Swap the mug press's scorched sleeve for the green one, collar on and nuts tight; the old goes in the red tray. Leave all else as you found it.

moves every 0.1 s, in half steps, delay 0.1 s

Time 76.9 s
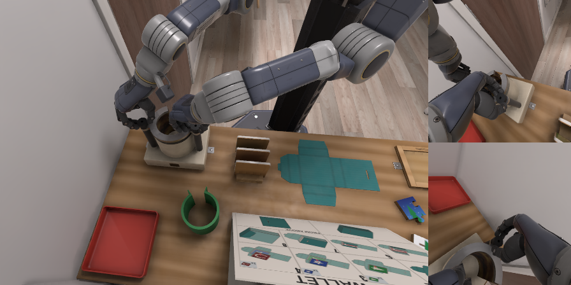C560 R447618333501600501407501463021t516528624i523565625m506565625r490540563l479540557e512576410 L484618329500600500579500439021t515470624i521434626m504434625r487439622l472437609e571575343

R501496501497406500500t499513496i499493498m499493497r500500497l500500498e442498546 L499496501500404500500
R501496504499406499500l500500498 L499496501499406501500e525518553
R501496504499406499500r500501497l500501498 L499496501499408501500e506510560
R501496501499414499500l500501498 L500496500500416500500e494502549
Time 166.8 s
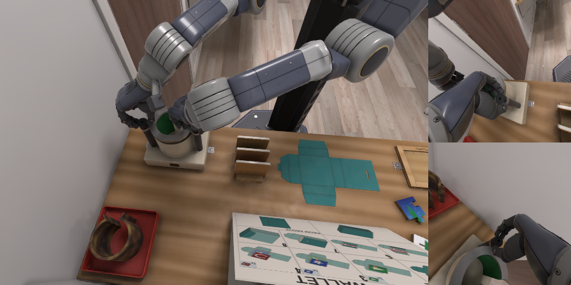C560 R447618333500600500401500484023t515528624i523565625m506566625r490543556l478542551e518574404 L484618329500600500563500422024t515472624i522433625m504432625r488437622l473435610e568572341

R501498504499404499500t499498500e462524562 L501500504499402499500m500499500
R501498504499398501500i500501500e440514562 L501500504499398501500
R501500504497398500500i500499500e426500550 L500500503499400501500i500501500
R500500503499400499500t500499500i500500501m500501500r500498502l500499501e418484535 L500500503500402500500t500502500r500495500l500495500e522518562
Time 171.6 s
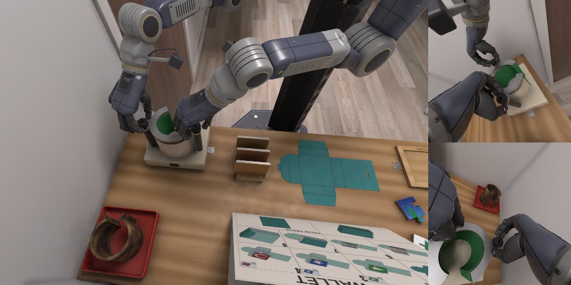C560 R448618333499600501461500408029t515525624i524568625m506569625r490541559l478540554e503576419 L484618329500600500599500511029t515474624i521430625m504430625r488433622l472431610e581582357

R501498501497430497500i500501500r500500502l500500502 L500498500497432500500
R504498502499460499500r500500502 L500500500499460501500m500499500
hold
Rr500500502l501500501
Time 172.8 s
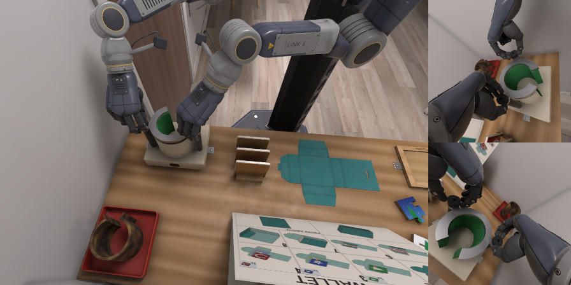C560 R447618334500600500502500400022t515529623i524566625m506567624r490540565l479539559e495572418 L483618330500600500585500552027t515474624i521432625m504432625r488434622l472432610e581582363

R503498497500578500500t504533486i498484495m499485494l501500497e559528502 L503500500500578500500t504468487i499518494m501510497r500502500l500503500e500498459
R503498497501592501500r500500497l501501497e577524480 L504498499500592500500t504467485i499520493m500509497r500502500
R502498496501596501500t504528488i498486495m500487495r500500497l501501498e579514465 L504498499500596500500t504467485
R500498497501598501500t504523492i498490497m500490497l500500498e571500453 L501498499501598501500t503471488i500519494l500502499
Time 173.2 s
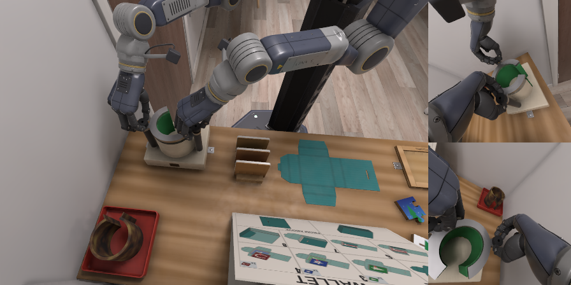C560 R447618333501600500453500412018t514531623i524564624m505565624r490540562l479539556e506577417 L484618330500600499600500503020t516468623i521434625m504434624r488436622l472435610e580581356

R500498500501598501500t504518494i498493498m500493498r500500497l500500498e556486445 L501498499503600500500t502475490i500516495m501507497
R500500500501596501500t504512497i498496499m500495499l500500498 L501498499501598499500t501482494i500512497m501505499
R500500500501586501500t503508498i499497499m500497499r500501497l500501498 L503498500500584500500t500487496i499510498m500504499
R500498500501570501500t503506499i499498500m500498500l500501498 L503498500501568501500t499490497i500508498m500503499
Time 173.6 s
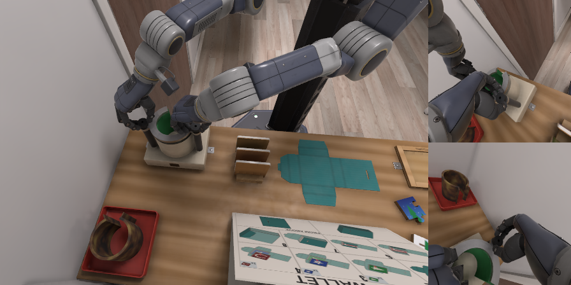C560 R447618333501600499403500474020t514530624i524564625m506565624r490540559l479540553e518574404 L484618329500600500570500428020t516468623i521433625m504433625r488438622l472437609e566571342

R501498501501542501500t503505499i500499500m500499500 L503498503500540500500t499494498i500507498m500503499
Rt503507499r499501499l500501499 Lt500498500i500504499m501502500
Rt503508498 L503498503500502500500t500498500i500505499
Rt502510498i499497499m500497499r499502499 Lt501495499m500502499
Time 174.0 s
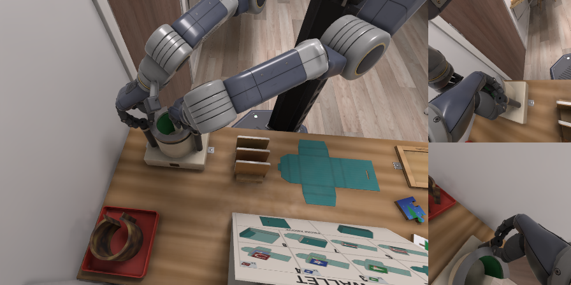C560 R447618333500600499400500500021t515528624i524565625m506565625r490541557l478541551e518571400 L484618329500600500550500413022t515470623i521434625m504433625r488438622l472437609e562568339

Ri499496499 Lt501492498i499506499m500503499
R500500500500498500500t502507498 L503498500500498500500t501493498i499504499m500502499
R501500501500482500500t501503500i500499500m500499500r500499500 L503498500500482500500t500498500i500502500m500501500
R501500501500462500500t500499500i500501500m500501500 L501500501499462499500t500501500i501500500m500499500r500499500l500499500
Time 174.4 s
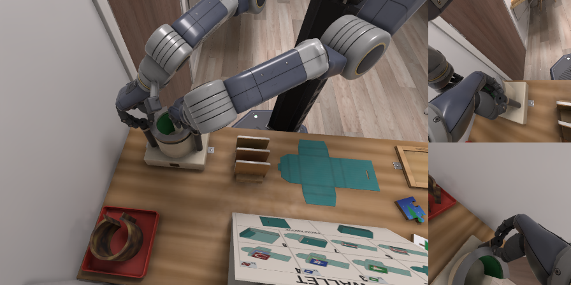C560 R447618333500600500400500494021t515528624i523565625m506565625r490543556l478542551e518572401 L484618329500600500555501416022t514470624i521434625m504433625r488438622l472437609e563569340

R501500501500434500500t500498500i500503500m500503500 L501500501499434499500t500503500i500498500m500498500r500498500l500498500
R501500501500410500500t500498500i500503500m500504500e480526554 L500500503500410500500t501504500i500497500m500497500r500496500l500497500
R500498503500400500500e454522562 L500498503499400501500r500497500l500497500
R501498504499398499500t500499500m500501500e434508556 L500498503499398501500t500502500
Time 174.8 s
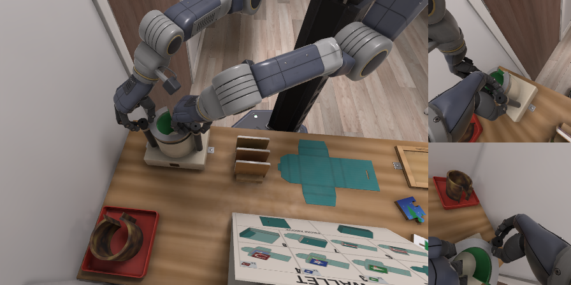C560 R447618333500600501417500445027t515526624i523568625m506568625r490542556l478542551e516576409 L484618329500600500589500455028t514473624i522431626m504430625r488435622l472434609e572576347

R503498503499400499500e422494545 L498498504500400500500
R503500503499402499500t500499500r500499502l500499501e417480528 L497498503500402500500e515512560
R500500506499408499500t500499500i500501500r500499506l500500503 L499500501500410500500t500501500m500501500r500496500l500496500e499506558
R498498504497420497500t500499500m501501500l500499503 L501502501499422499500l500495500
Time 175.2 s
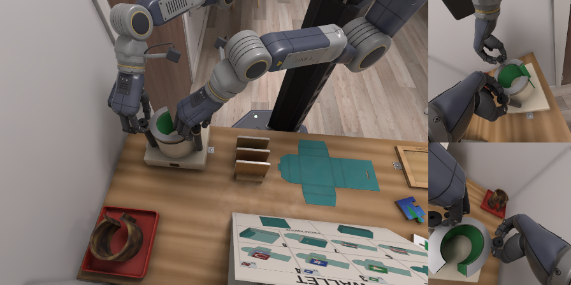C560 R447618333499600501485501401028t515525624i524568625m506569625r490541558l478541552e497574419 L484618330500600501593500537030t514474624i522430626m504430625r488433622l472432609e581582362

R501496501497444497500t500499500l501498506 L500500500497444500500
R503496500499476499500r500500502 L501498501499474501500t501501501
Rt500499500r500500502l500500503 L503498503500494500500i499500500
Rr500500502l500500502
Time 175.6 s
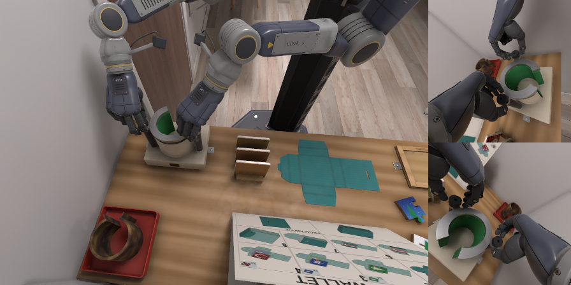C560 R447618333500600500511500401030t515525624i524569625m507570625r490540563l478539558e492571417 L483618330499600500581500559031t515476624i521430626m504431625r488430622l472428609e580582364

Rr500500502 L501500501
Rt500504500i500496500m500496500r500500502l501499502 L501500501500502500500t500495499i500503499m500501499r500504500l500504500
R501500501500502500500r500500502 L501500501500504500500t501481495i500510497m500505498
R501500501500514500500t500501500i500501500m500501500 L503498500500514500500t500494499i500503500m500501500
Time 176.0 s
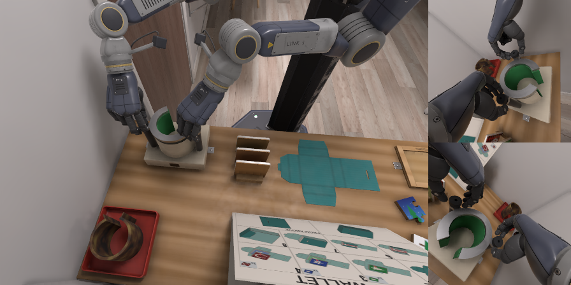C560 R447618333501600500510500401027t515526624i524567625m507568625r490540565l479539559e492571417 L483618330500600500581500558027t515474624i521432625m504431625r488432622l472430609e580582364

R501498501501532501500t501511498i499496499m500496499r500500499l500500499 L503498500500530500500t502482495i500509498m500504499r500503500l501503500
R504498499501554501500t502520494i499491498m499491497r500500497l501500497 L503498500500554500500t503469487i499517495m500507498
R506498497500580500500t503530488i498484495m499485494e567530498 L503498500500582500500t503466484i499519493m501508497e500496453
R503498497500596500500t503527489i498486496m499488495r500500497l501501497e586526478 L501498499501598501500t502472488i499518494r500503500l500503500e493490428
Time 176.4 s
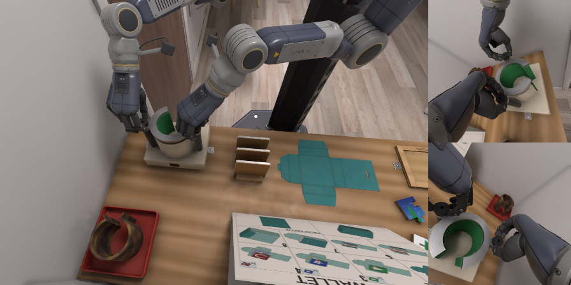C560 R447618334501600500469500405020t515530624i524565625m506566624r490540563l479539558e502576418 L484618330501600500598499521019t516468623i520434625m503434624r488436622l473434609e581582359

R502498496501602501500t503523491i498488496m500489496r500500497l501500497e583512463 L503498497501602501500t502477491i500515496m501507498
R500498497501602501500t503518494i499491497m500491497e573496449 L503498497501602501500t501482494i500512497m500506499
R500500500501600501500t503515495i499493498m500493498r500500497l500500498e553484442 L501498499501602501500t500486495i500510497m500504499
R500500500501596501500t502512497i500495499m500496499l500500498 L500498500500596500500t500491497i500508498m500503499
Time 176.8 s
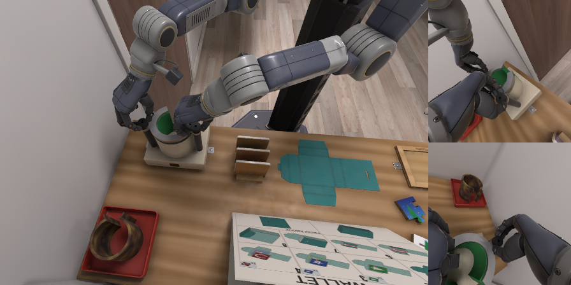C560 R447618333501600500416501445020t515530624i523564625m506565624r490540561l479539555e515577412 L484618329500600500589500455020t516468623i521433625m504433625r488438622l473436609e576578349

R500498500501582501500t502509498i499496500m500497500r500501497l500500498 L501498501500582500500t500495499i500506499
R500498500501564501500t501508499i500497500m500498500l500501498 L503498500503564500500t500496499i500505499m500502500
R501498501501536501500t502507499i499498500r500501498 L503498500501536499500
Rt502506499i500499500m500500499r500501499 L503498503t500496499
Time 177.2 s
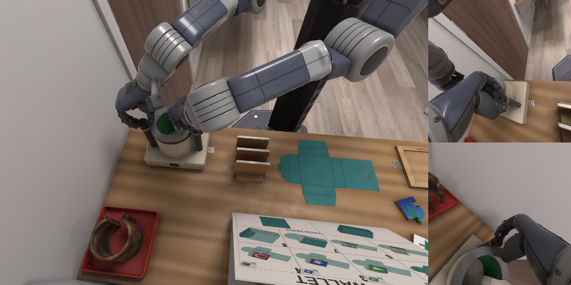C560 R447618333500600499400500498021t514528624i524564625m506565625r490541558l479540552e518572401 L484618329500600500551500414022t515469624i521433625m504433625r488438622l473436609e564568338

Rt502505499i500500499r500501501l500501500
Rt502504499m501500500r500501502l500500502 Lt499498499i499504499m501501499
R501500501500496500500t501502499i500500499m500500501r500500501l500500501 L503498500500496500500t500498500i500502500
R501500501500480500500t500501500i500499500m500499500r500500499 L503498500500478500500t500499500i500501500m500501500
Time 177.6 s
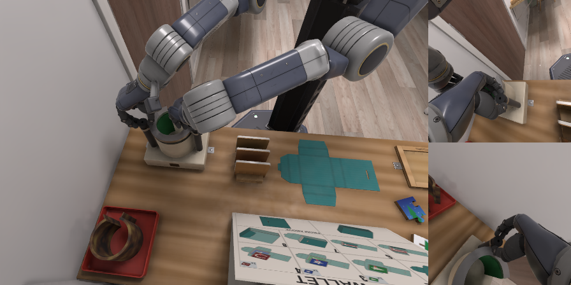C560 R447618333500600500400500499023t515528624i524565625m507566625r490542559l478540553e518572400 L484618329500600500551500414023t515471624i521433625m504433625r488438622l473436609e563567337

R501500501500456500500t500499500i500500501m499500500l500500499 L501498501500456500500t501500500i500499500m499499500r500499500l500499500
R503500503500428500500t500498500i500502501m500502499 L503500503500430500500t501502500i500498500m499498500r500497500l500497500
R501498501500408500500t500496500i500504501m500504500e475526556 L500500503499408501500t501503500i500497500m500497500r500496500l500496500
R501496501500400500500i500503500e447518560 L500500503497398500500
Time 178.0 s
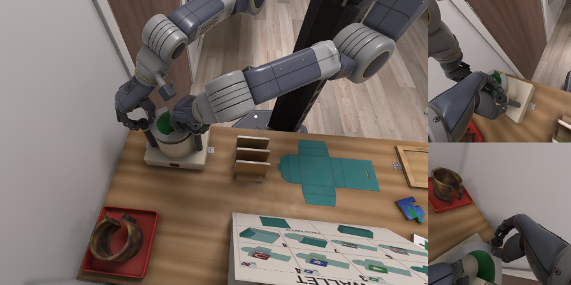C560 R447618333500600500413500450027t515526624i524567626m506568625r490542557l478540552e516577410 L484618329500600500586500450027t515472624i522431626m503431625r488436622l473434609e574577346

R500498503499398499500i500503500m500501500r500500502l500500502e430504554 L500498503500398500500t500503500m500499500r500497500l500497500
R501500501499400499500r500498503l500500503e421490541 L497498503500400500500i500501500r500496500l500496500e530520559
R503500503499402499500r500499506l501499503e418478524 L497498503500402500500r500495500e509512565
R500500506499410499500l500500502 L499500501499412501500t500501500r500497500
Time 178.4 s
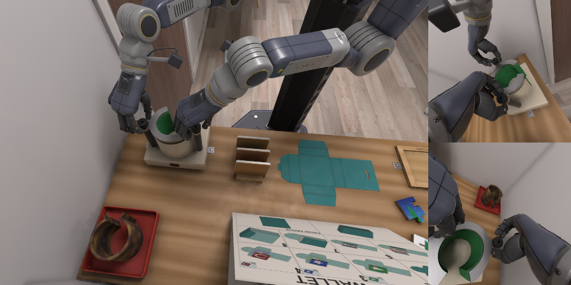C560 R448618333499600501464501407031t515524624i524570626m506569625r490541560l478540555e504577418 L484618329500600500599500516030t515475624i522430626m503430625r488432622l472430609e581581356

R498498504497424497500r500500504l500500502 L501500501497426500500m501500500l500499500
R501496501499450499500t500501500i500499500m500500501l500500502 L501500501499452499500t500501500
Rr500500502 L501500501500480500500l500499500
R504498502l500500502
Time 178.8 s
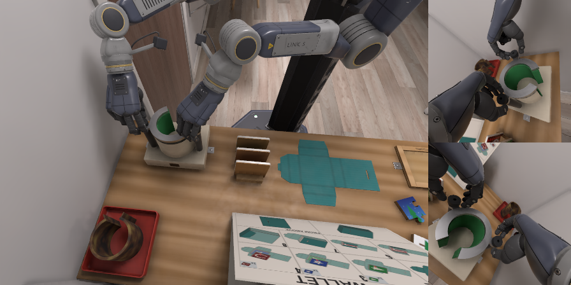C560 R447618333500600500511500401030t515524624i524569626m506569626r490540565l478540557e492570417 L483618329500600500581500559030t515475624i522431626m504430625r488430622l472429609e580582363

hold
hold
Rl501499501 L501498501
Rt500502500i500498500m500498500 Lt500496500i499504499m500505500r500504500l500504500
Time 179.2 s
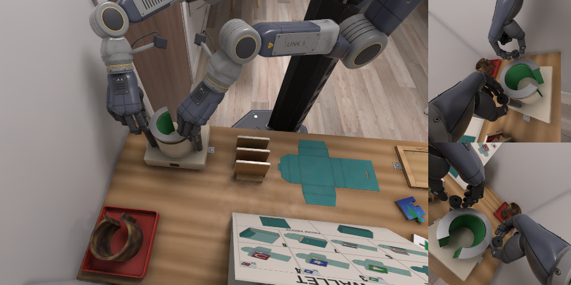C560 R447618334500600500510500401030t515524624i524569626m506569626r490540565l478540559e492571417 L483618330500600500581500559030t515476624i522431626m504430625r488430622l472428609e580582363

R501498501500502500500t501512497i499492498m500493498r500500499l501500500 L501500501500502500500t500492499i499506499m500502500
R503498500500508500500t500504500i500496500m500496500r500500501 L503500500500510500500t500501500i500501500m500501500r500501500l500501500
R503500500500526500500t501513497i499493498m500493498r500500499l500500499 L503498500500526500500t500495499i500503499m500501499r500505500l500505500
R503498500500546500500t502520494i499489497m500490496r500500497l500500497 L503498500500546500500t501485496i500508498m500505499
